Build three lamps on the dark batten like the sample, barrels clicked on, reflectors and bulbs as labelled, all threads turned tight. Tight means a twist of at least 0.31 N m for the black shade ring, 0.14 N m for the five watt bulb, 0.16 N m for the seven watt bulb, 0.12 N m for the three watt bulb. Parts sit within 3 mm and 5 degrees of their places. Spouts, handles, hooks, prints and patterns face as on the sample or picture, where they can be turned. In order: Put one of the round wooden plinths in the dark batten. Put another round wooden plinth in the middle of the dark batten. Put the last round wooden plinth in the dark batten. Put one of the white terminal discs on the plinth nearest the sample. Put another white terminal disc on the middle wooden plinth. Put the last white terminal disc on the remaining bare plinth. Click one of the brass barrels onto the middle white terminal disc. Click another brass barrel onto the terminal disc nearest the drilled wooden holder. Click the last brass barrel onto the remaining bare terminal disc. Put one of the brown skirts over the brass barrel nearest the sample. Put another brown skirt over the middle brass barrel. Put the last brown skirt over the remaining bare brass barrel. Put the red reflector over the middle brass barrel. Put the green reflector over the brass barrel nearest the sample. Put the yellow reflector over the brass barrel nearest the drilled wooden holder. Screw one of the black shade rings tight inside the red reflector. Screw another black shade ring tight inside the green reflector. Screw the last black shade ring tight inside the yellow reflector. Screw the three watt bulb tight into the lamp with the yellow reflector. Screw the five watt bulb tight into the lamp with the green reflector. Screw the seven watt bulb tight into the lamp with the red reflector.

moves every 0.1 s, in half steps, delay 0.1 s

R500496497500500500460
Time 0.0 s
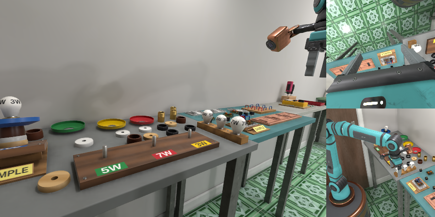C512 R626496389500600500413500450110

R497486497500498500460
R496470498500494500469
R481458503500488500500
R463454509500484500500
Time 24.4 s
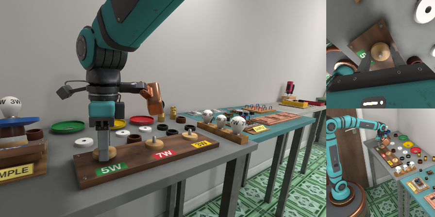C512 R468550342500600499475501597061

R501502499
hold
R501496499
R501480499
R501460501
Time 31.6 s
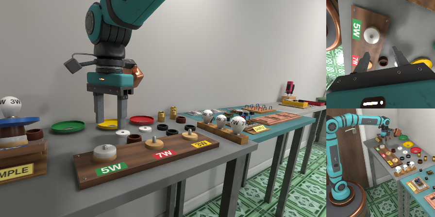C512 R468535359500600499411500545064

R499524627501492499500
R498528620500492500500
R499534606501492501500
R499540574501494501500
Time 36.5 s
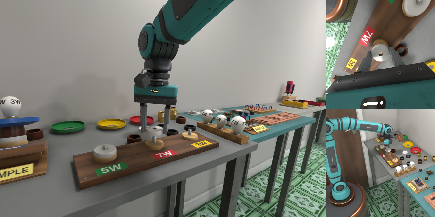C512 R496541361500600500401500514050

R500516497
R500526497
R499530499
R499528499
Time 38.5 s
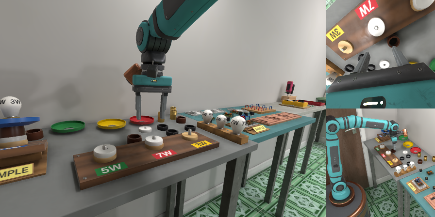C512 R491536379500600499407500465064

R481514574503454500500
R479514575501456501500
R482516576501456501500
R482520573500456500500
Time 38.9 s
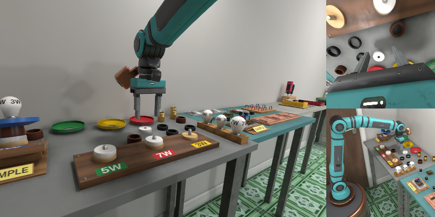C512 R488539392500600500420500440064

R484526566500456500500
R488536549500462500500
R491540529500470500500
R497530511
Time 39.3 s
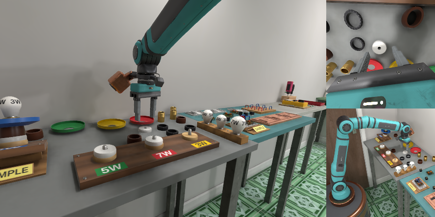C512 R485545402500600500437500423064

R500514503501492501500
hold
hold
hold
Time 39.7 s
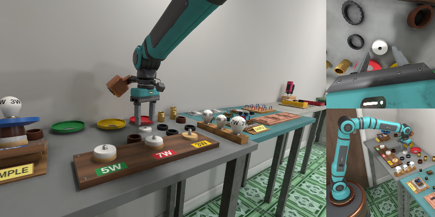C512 R485547402500600500440500420064

R501508499
R504520499499502499500
R504532499
R503534500
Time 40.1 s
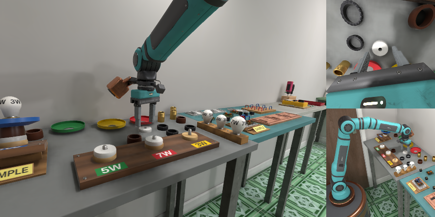C512 R486550402500600500439500421064

R501528499
R501522499
hold
hold
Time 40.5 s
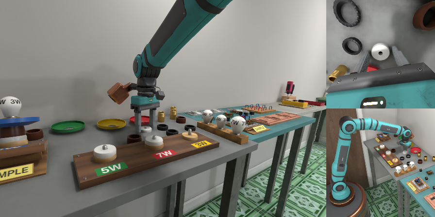C512 R486555402500600500439500421064

hold
R500498500500500500480
hold
hold
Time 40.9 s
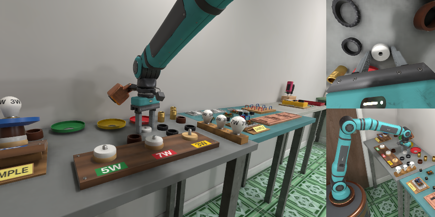C512 R486555403500600499439500421049

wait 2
R500496497
R500490497
R503478497500498500500
R504460496500494500500
R519440488500488500500
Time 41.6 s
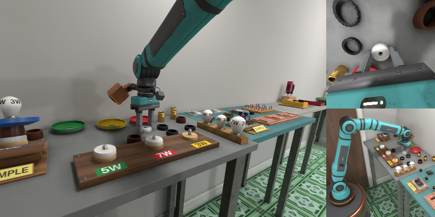C512 R486553402500600499439500421049

R535424479500484500500
R563430462501480501500
R585446450500478500500
R599464440500476500500
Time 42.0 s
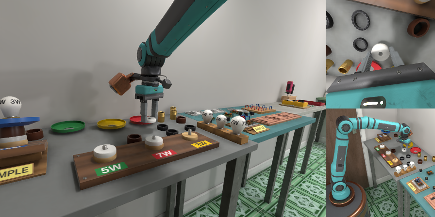C512 R491543400500600500446500416049

R605472437499474499500
R607476436500474500500
R605480437500476500500
R595488444500478500500
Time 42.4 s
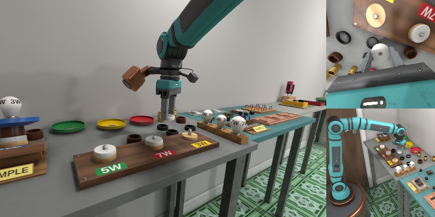C512 R511537388500600500462500408049

R580498452499482499500
R554516467500486497500
R531528480500490497500
R512526492
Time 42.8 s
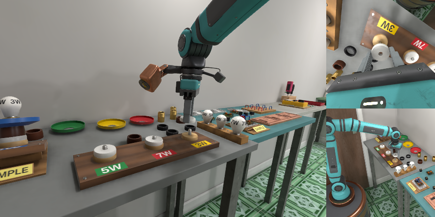C512 R524538380500600500472500404049

hold
hold
hold
R501506499
R501516499500500503500
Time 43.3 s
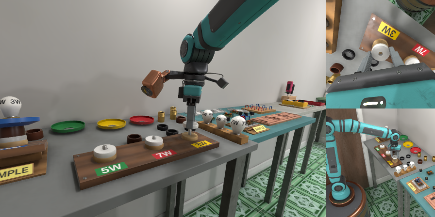C512 R525541380501600500473500404049

R501526499
R500528500
R499528499
R499524499
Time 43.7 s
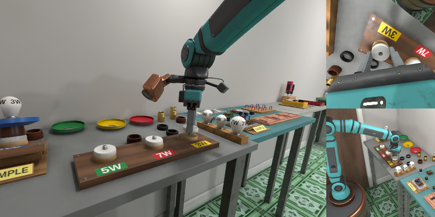C512 R525545380499600500473500404049

R500516497
R500506497500500500515
hold
hold
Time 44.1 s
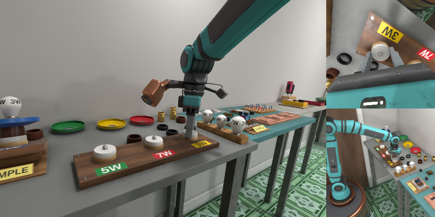C512 R525548380500600500473500404064

R500498500
hold
hold
R501494499
R500480497
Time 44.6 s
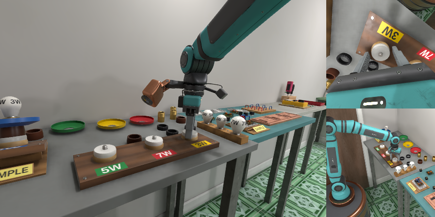C512 R525548380500600500473500404064

R500460500500496500500
R498432510500480500500
R497416527500458500500
R493424561500442500500
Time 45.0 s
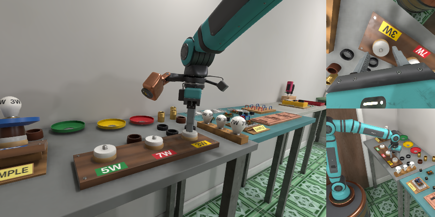C512 R525539382500600500484500401064

R488448591500432500485
R484476617500428500500
R482492627500426500500
R484498631501426499500
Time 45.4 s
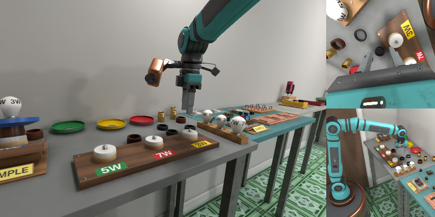C512 R523532397499600499521499402049

R484498631501426499500
R484498631503426500500
R482498629501426501500
R484498631501426501500
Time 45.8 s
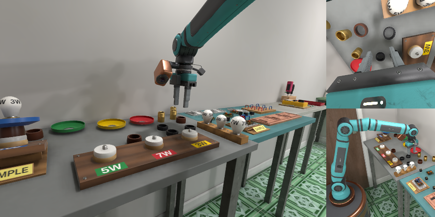C512 R519532423499600500566500425049

R484500628500426500500
R484506620501432499500
R486512604501438499500
R489526572503452500500
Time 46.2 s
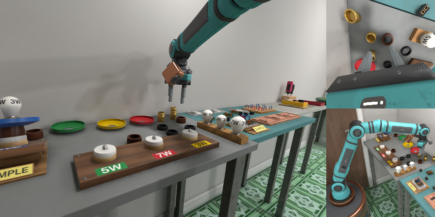C512 R517533445500600499591500459049

R495534539503466500500
R498528513503482500500
hold
hold
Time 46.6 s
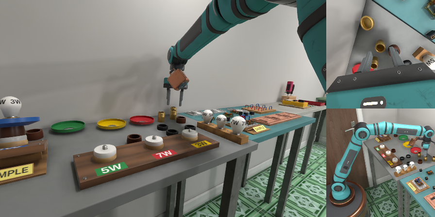C512 R516538450499600500597501474049

hold
hold
hold
R497496497
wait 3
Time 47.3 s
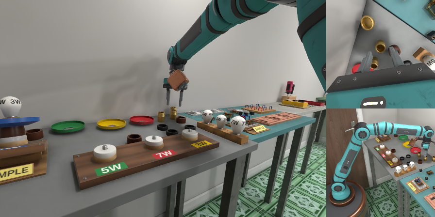C512 R516538450500600500596500474049

R497514497499500499500
R497534497
R497556497
R499560499
R500550497
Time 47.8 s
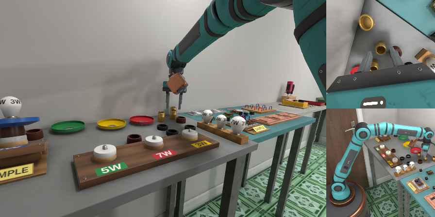C512 R515545450500600500596500474049

R500534497
R500516497
R500506497500500500460
R499500499500500500460
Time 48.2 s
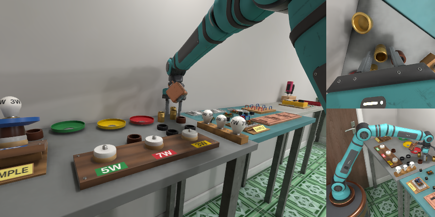C512 R515551450500600500596500474046

R499496499500500500465
hold
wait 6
R500490497
R500474497500508500500
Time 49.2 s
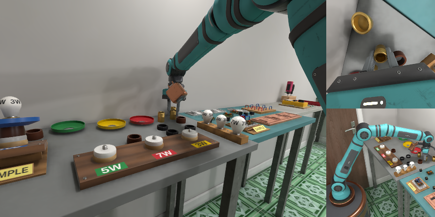C512 R515551450500600499596500474031

R498454491500520500500
R494434470500540500500
R486424443501556499500
R481436407501570499500
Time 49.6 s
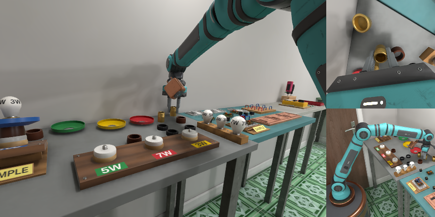C512 R515544448500600499591500459031

R475458383500578500500
R473478368500580500500
R470484363500582500500
R470486363500582500500
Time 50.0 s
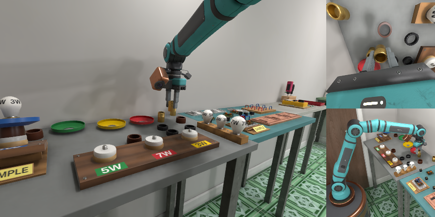C512 R511537428501600500563499422031

R470486363500582500500
R470486363499582501500
R470486363499582501500
R470486363501582501500
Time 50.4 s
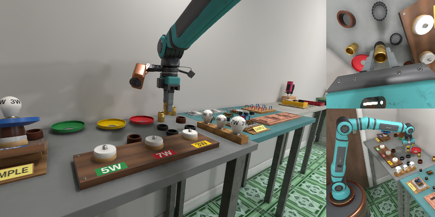C512 R505535404501600500518499402031

R473486363500582500500
R473486363500582500500
R473488366500582500500
R475494374500576500500
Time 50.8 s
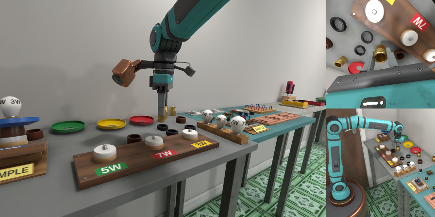C512 R500533380501600500468500405031

R477502388500568500500
R485518421499554501500
R491530454499538501500
R497528481500522500500
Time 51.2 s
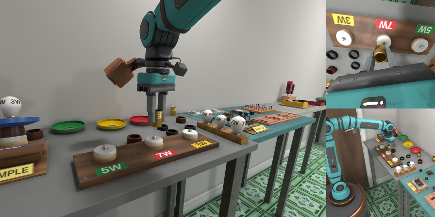C512 R497535362501600499434500425031

hold
hold
hold
hold
